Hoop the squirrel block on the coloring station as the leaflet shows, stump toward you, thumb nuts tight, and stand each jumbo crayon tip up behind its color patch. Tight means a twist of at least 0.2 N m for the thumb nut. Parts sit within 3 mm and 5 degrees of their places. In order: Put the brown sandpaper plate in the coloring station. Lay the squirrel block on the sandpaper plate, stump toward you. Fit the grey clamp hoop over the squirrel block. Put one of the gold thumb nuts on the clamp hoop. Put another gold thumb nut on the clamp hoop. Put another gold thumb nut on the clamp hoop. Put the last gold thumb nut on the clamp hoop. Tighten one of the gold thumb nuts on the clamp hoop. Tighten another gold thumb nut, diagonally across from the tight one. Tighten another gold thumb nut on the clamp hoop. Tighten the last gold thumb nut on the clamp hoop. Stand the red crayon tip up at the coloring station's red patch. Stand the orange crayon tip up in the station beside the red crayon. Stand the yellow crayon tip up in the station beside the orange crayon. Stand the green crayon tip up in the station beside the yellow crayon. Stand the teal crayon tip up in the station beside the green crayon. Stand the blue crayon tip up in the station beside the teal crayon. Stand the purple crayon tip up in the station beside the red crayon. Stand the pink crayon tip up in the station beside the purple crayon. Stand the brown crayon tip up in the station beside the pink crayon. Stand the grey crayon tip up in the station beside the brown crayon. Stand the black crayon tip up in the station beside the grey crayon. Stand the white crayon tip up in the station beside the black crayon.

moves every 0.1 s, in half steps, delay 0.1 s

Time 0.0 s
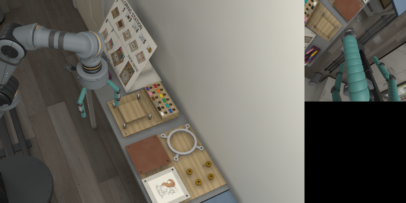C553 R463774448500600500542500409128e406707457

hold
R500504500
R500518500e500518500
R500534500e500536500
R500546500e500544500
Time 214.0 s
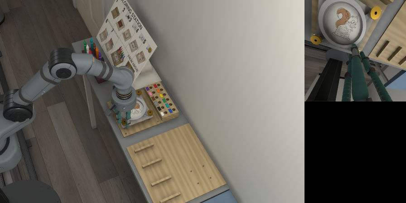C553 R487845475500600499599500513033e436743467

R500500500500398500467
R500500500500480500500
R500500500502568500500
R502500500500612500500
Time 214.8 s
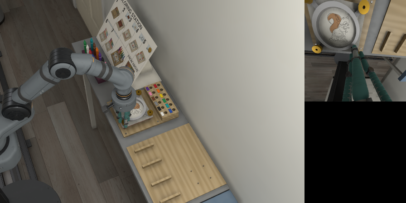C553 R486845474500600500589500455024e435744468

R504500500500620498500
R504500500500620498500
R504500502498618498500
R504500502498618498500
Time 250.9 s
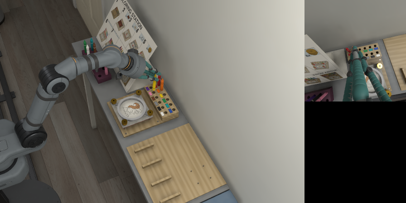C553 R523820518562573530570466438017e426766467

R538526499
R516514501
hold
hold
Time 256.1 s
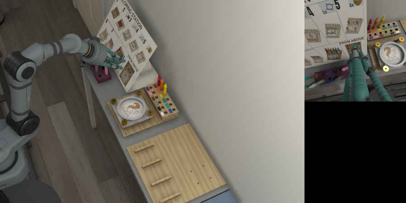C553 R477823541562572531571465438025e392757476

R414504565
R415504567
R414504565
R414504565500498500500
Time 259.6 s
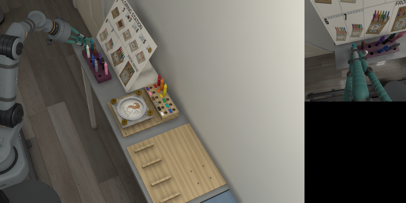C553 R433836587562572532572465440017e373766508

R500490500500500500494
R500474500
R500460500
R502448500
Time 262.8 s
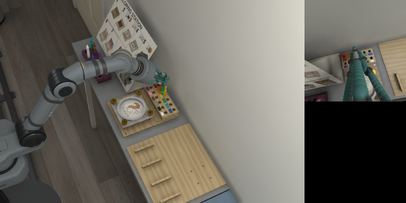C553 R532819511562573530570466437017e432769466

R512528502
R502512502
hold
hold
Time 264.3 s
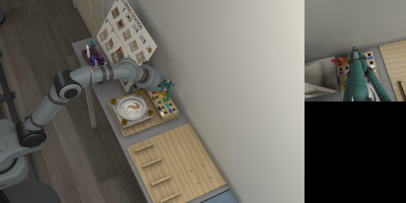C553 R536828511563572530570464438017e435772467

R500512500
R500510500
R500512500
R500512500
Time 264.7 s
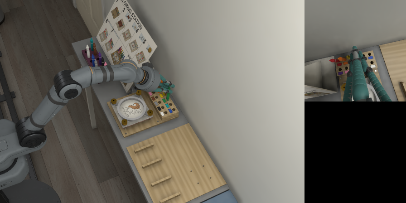C553 R536831511563572530570465438017e435772467

R500512500
R500510500
R500510500
R500508500
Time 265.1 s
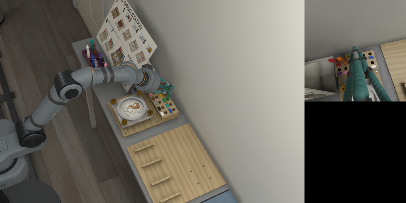C553 R536833511563572530570464438017e436772467

hold
hold
hold
R500500500500500500510
R500500500500500500505
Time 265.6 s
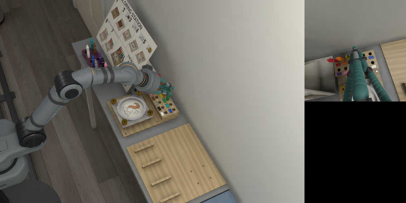C553 R536834511563572530570464438017e436772467

hold
hold
R494494496
R482480491
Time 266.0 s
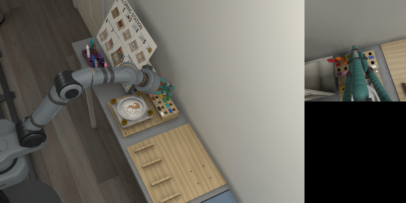C553 R536834511563572530570465438022e436772467

R466468491
R448460496500500500503
R430462513
R415468533e425468519
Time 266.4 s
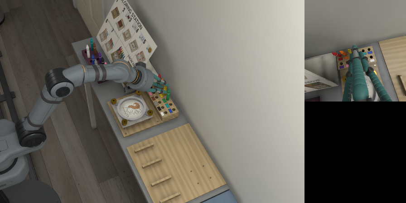C553 R527827510564571530569464437025e429767465

R410478550e423474529
R408486560e427480531
R408490562500500502500e429484533
R410492564
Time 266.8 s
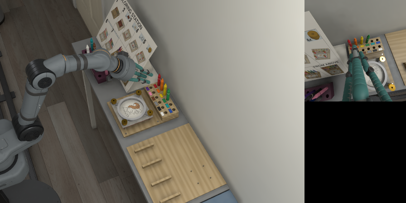C553 R508822521564571531570465438025e412761469

R413494567
R413496569498498502500
R413496571
R415496569
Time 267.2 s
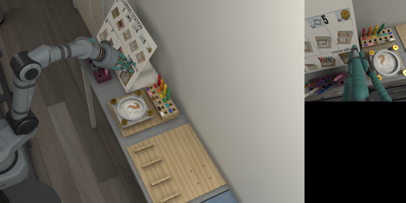C553 R489821535563571531571465438025e398758476

R415498571
R417500571
R417500571
R417502571500498500500
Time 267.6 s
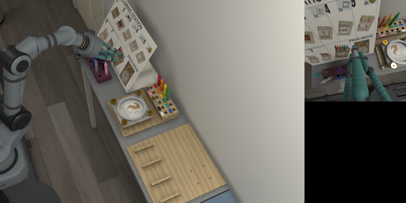C553 R469820553562572531571465439025e385758486

R417504571
R417506571
R417508573
R417512575
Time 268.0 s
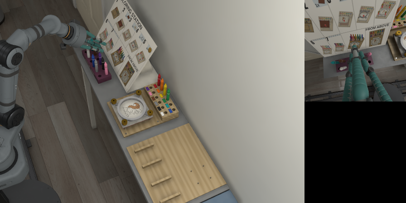C553 R453821567562572532571465439025e378760492

R423516575500498500500
R431522573
R448524560
R472524543
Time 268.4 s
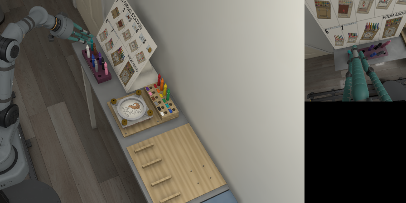C553 R437825583562572532572465440025e371764503

R489518526
hold
hold
R500498500
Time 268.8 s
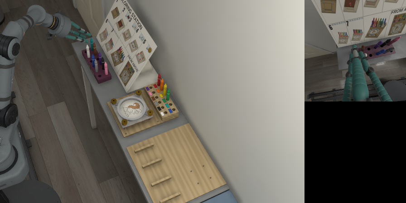C553 R434828587562572532572465440025e370767508

hold
hold
hold
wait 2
R508510506
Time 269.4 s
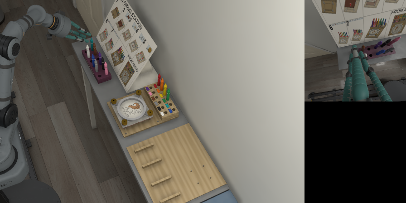C553 R435828587562572532572465440025e370767508

R516518509
R523524513
R524526511
R520524511
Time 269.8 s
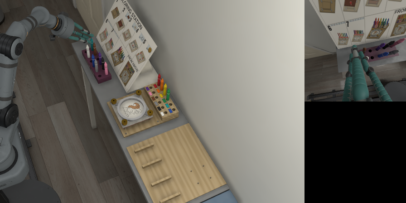C553 R438832589562572532572465440025e372769511

R516520509
R510510506
R504504502
hold
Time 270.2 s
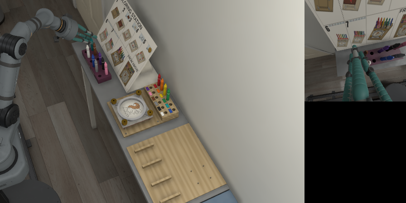C553 R441836591562572532572465440025e375771513

hold
R500500500500500500487
hold
hold
hold
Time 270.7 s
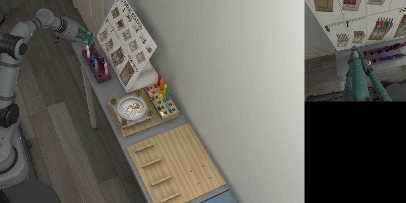C553 R441836591562572532572465440017e375771513

hold
hold
R500490500500500500494
R500472500
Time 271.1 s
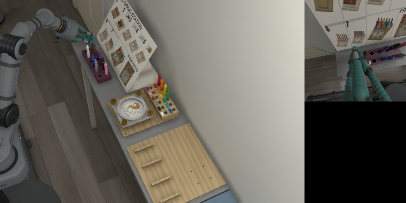C553 R441836591562572532572465440017e375771513

R502458498
R508450498
R528446493
R555448482
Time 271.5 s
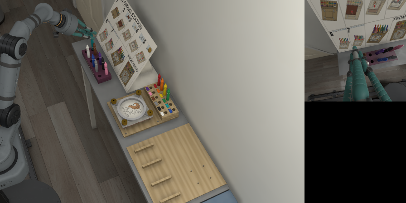C553 R442826591562572532572465440016e376770512

R577452467
R584458453
R584464441
R579468431500502500500
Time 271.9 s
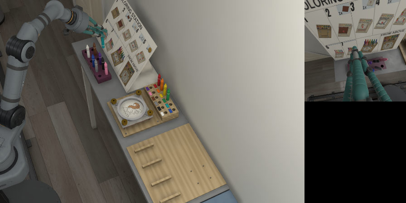C553 R461815580562572532572465440016e387768505

R573474423
R569478417
R565480413
R563482410
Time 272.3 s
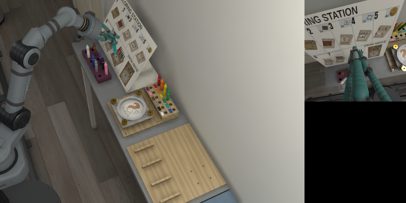C553 R474811565562572532571465439016e392764497

R561484410
R559488410500502502500e518488451
R559492410
R559492410
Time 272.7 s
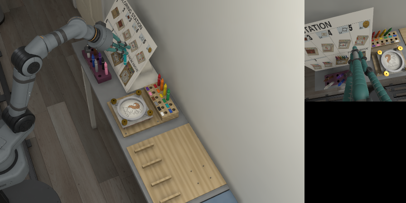C553 R487808545562572532571466439016e397760485

R563496410498502500500
R565500411
R567504413
R571508417
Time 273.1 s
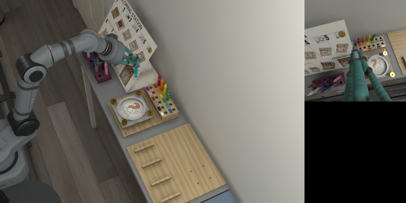C553 R501807526562572530571465438016e403759475

R577512425
R583518431
R588526441502502498500
R592532454
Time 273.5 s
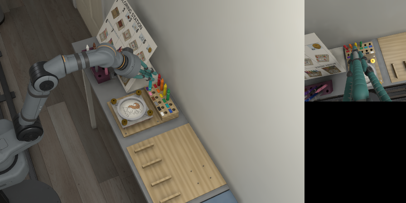C553 R520811508562573530570465438016e419762466

R589542469
R581552483
R564552494
R540542500
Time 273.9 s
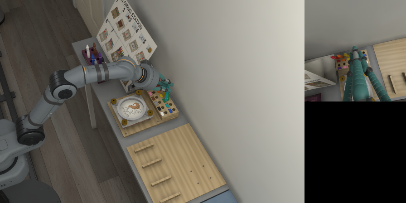C553 R536820503562573530570466438017e432769464

R518526505
R506510504
hold
hold
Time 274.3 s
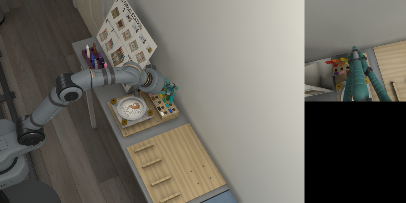C553 R540825504563572530570465437016e437773465

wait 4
R498502500
R498506500
R500508500
R500510500
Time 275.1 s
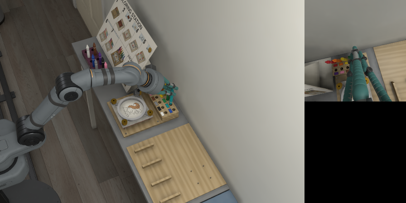C553 R540826504563572530570465437016e437773465

R500512500
R500510500
R500510500
R500510500
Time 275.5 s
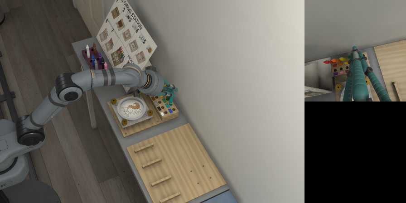C553 R540828504563572530570465437016e437773465

R500512500
R500510500
R500510500
R498512500
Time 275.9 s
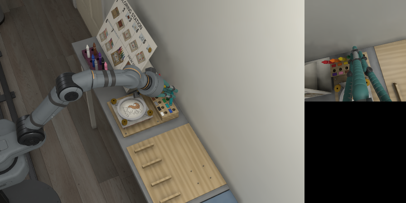C553 R540830504563572530570465437016e437773465

R500512500
R500510500
R500510500
R500510500
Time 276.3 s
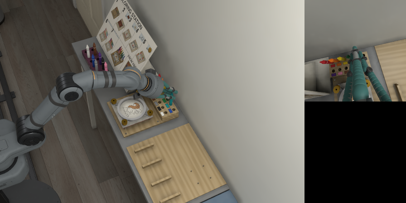C553 R540833504563572530570465437016e437773465

R500508500
hold
hold
hold
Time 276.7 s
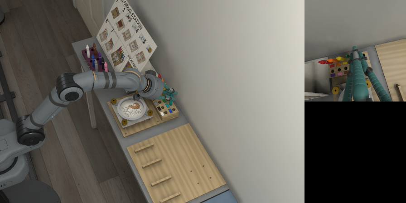C553 R540834504563572530570465437016e437773465

R500500500500500500510
R500500500500500500505
hold
hold
R494494498
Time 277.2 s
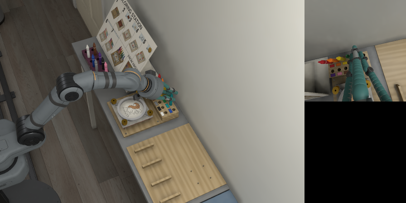C553 R540834504563572530570465437022e437773465

R484480493
R466468491
R450462494
R432466511500500502503
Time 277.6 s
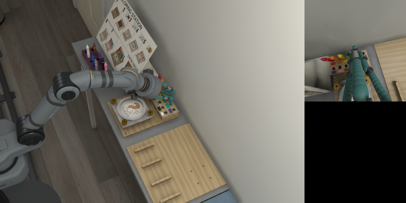C553 R534829502563571530570465437022e430768463

R415474529
R406484544
R404490552
R406496556498498500500
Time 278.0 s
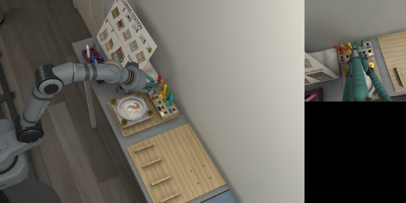C553 R519824508563571531570465437025e418762465

R406498556
R406498558
R406498558
R406500558
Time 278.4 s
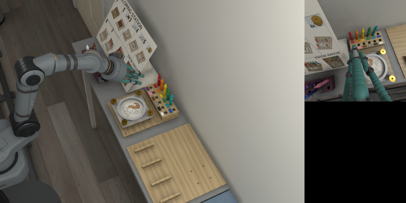C553 R499823520563571531570465438025e401758471

R406500556498500502500
R406500556
R408500556500498502500
R408500556
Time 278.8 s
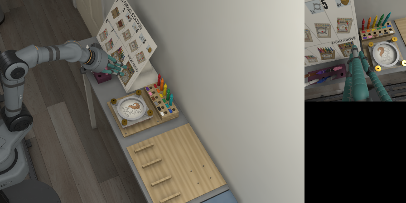C553 R476823534562572531571465439025e382756477

R408502556
R406504558498500500500
R406506558
R412508555e447504528
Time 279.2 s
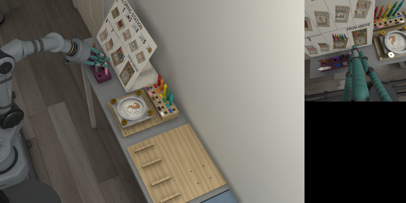C553 R456824546562572532572465439025e369756482

R420512555e455506530
R436514551500498500500e469508527
R461518538
R485516523
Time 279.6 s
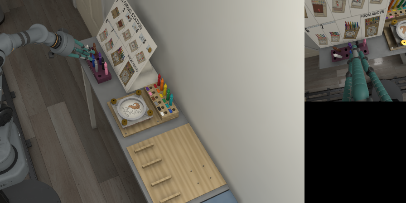C553 R440826557562572532572465440025e362758487

R494508510
hold
hold
hold
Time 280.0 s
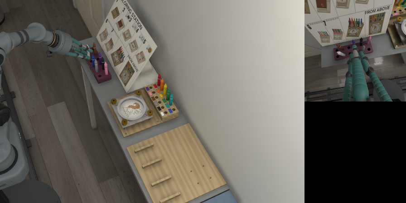C553 R439828559562572532572465440025e362758488

hold
hold
hold
R510510504
R518522509
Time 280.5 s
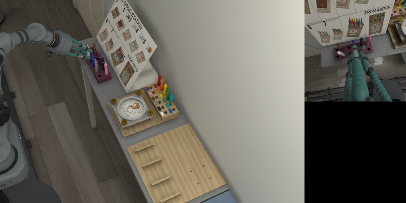C553 R439829560561572532572465440025e363758489

R522528511
R520526511
R518522511
R518520509
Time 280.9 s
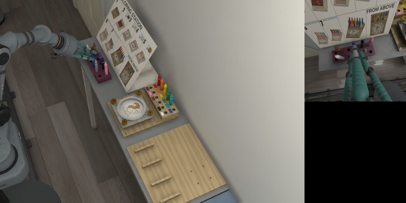C553 R444834562561572532572465440025e366760492

hold
R504504500
hold
hold
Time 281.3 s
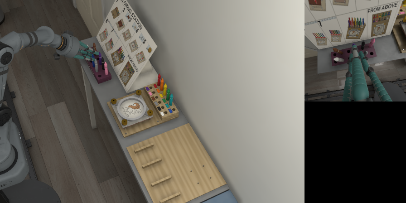C553 R446836563561572532572465440025e368761494

R500500502500500500487
hold
R498500500
hold
hold
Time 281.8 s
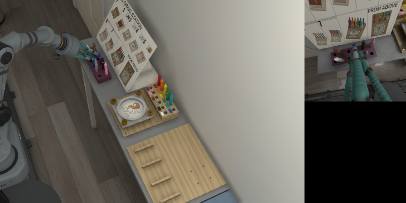C553 R446836563561572532572465440017e368761494

hold
R500498500500500500494
R500482500
R500466500
R502452500
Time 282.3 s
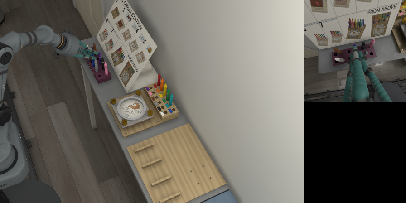C553 R445832563562572532572465440016e368760493

R504442500
R512428496
R522414493
R538412487
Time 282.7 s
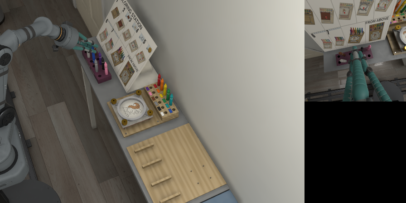C553 R448817562562572532572465440016e369759490

R555416478500502500500
R571430467
R580446459
R586462449
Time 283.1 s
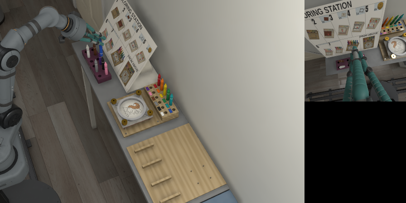C553 R462801555562572531571465439016e379759488

R588476443
R588486439
R586494437
R584500435502502500500
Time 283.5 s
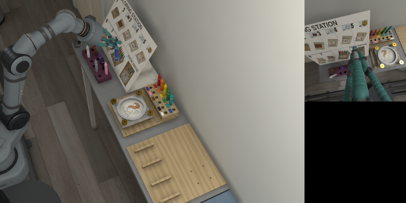C553 R478798544562572531572465439016e388759484

R581506433
R583510431
R581514431
R581518431500502498500
